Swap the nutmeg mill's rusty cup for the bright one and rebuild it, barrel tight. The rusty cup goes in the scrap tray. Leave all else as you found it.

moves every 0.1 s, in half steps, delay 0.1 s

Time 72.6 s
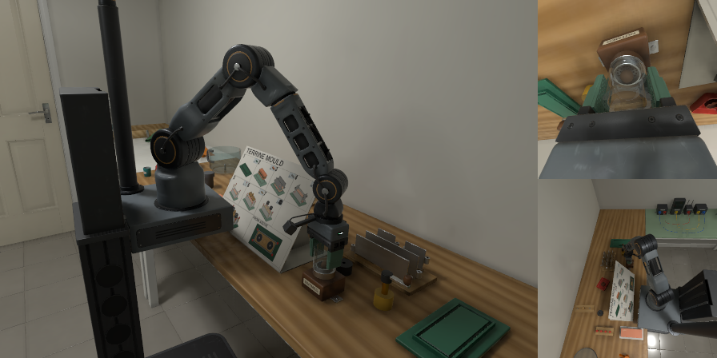C518 R535619434499600500459500591057e487503457

R502500500500602498500
R502500500500602498500
R502500500500602498500
R502500500500602498500
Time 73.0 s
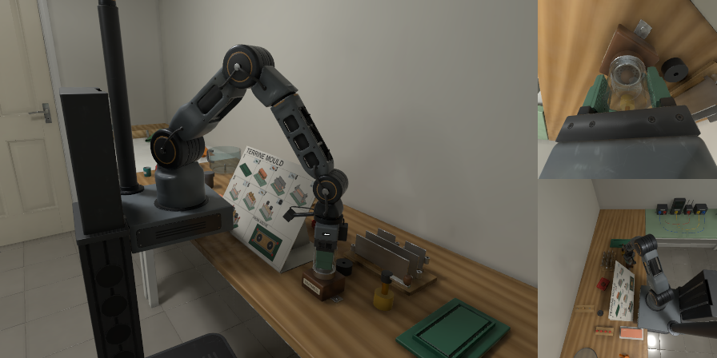C518 R535619434499600500533500595057e487503457

R502500500500602498500
R502500500500604498500
R502500500500602498500
R502500500500604498500
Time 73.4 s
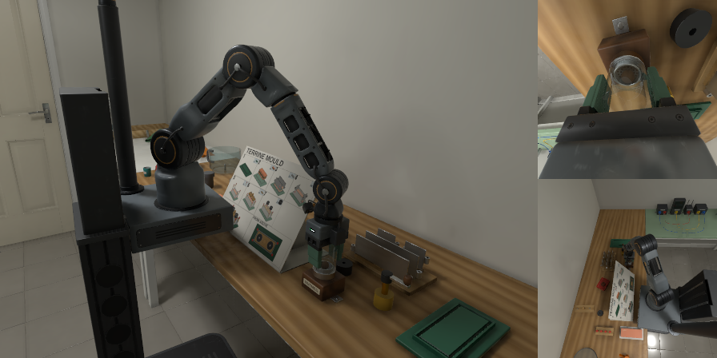C518 R535619434499600501589501546057e487503456

R502500500498602498500
R502500500498602498500
R502500500498602498500
R502500500498604498500
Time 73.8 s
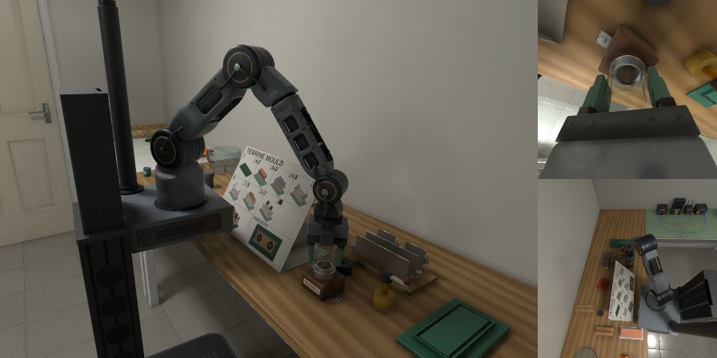C518 R535620434499600501596501474057e487503456

R502500500498602498500
R502500500498592498500
R502500500498578498500
R502500500498566498500
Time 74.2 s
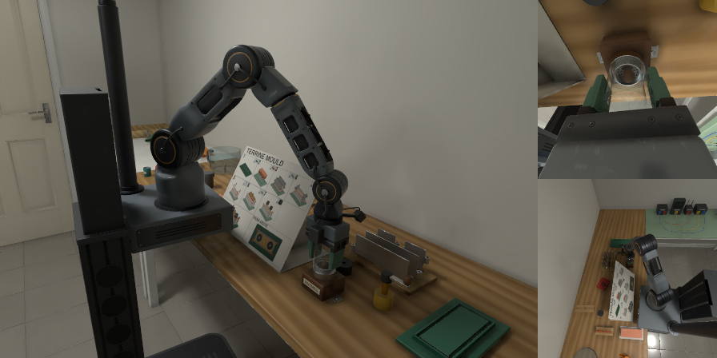C518 R535620434499600501556501417057e487503456

R502500500498554498500
R502500500498542498500
R502500500498532498500
R502498500498520498500
